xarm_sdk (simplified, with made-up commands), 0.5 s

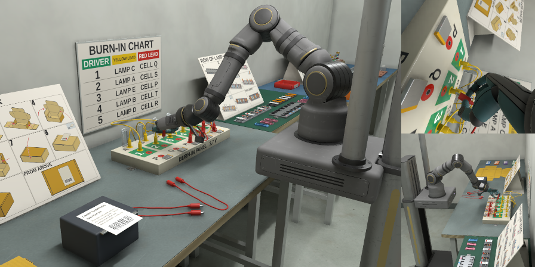R 560 90 82, 60 -54 -60, 71 70 8, 2, tips 15 28 90, 16 47 91, 6 38 53. Base. Camera -213 1069 499, 51 -80 -32, -84 -54 2
arm.set_servo_cartesian([560.1, 90.0, 81.5, 172.1, 53.1, 128.2])
arm.set_gripper_position(20)
arm.move_thumb(14.9, 28.0, 90.3)
arm.move_index(15.6, 47.2, 91.4)
arm.move_middle(5.6, 37.8, 52.6)
base.move(0.0, 0.0, 0.0)

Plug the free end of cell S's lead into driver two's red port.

arm.set_servo_cartesian([560.0, 90.4, 73.9, 172.3, 53.8, 128.2])
arm.set_gripper_position(0)
arm.move_thumb(15.9, 33.0, 88.3)
arm.move_index(16.1, 42.2, 88.5)
arm.move_middle(5.6, 37.8, 52.5)
base.move(0.2, 0.0, 0.0)
